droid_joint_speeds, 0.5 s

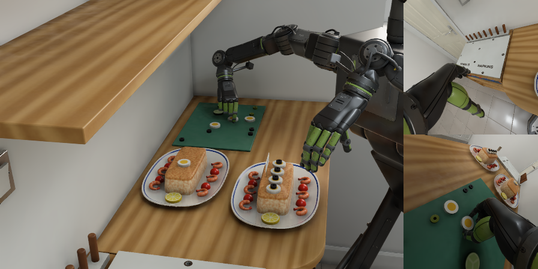R joints 108 112 -131 51 129 -91 -130, 96 -664 23, -1 0 -100, 42 91 0, 22, tips 15 21 124, 15 73 125, 7 44 74, -10 40 66, -21 39 60. L joints 97 52 -67 125 74 -99 68, 430 178 318, 0 0 -100, -100 0 0, 96, tips 15 12 123, 21 -106 124, 4 -106 125, -13 -107 122, -28 -104 102. Torso joints 435. Base. Camera 1171 915 858, -46 -78 -43, -85 52 -4

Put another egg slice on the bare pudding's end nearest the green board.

[-0.09, 0.02, 0.15, 0.06, -0.03, -0.03, 0.06, 0.93, 0.000, 0.003, -0.001, 0.001, -0.003, -0.001, 0.000, 0.000, -0.006, -0.001, 0.002, -0.004, -0.001, 0.000, -0.003, 0.00, 0.00, 0.00, 0.00, 0.00, 0.00, 0.00, 0.00, 0.000, 0.000, 0.000, 0.000, 0.000, 0.000, 0.000, 0.000, 0.000, 0.000, 0.000, 0.000, 0.000, 0.000, 0.000, 0.000, 0.000, 0.000, 0.000]
